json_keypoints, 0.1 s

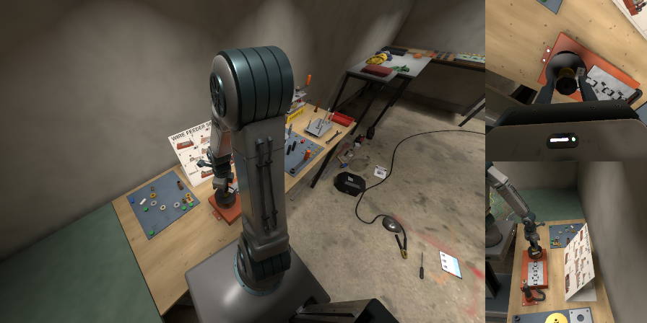R 374 -39 150, 0 0 -100, 72 -70 0, 48. Base. Camera -9 107 765, 57 -36 -73, -54 -84 0
{"arm": {"points": [373.5, -38.9, 269.6, 349.0, -14.8, 149.6, 398.1, -62.5, 149.5]}, "base": [0.0, 0.0, 0.000]}

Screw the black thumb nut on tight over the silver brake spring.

{"arm": {"points": [373.6, -39.2, 269.5, 340.6, -29.6, 149.6, 406.5, -48.3, 149.5]}}
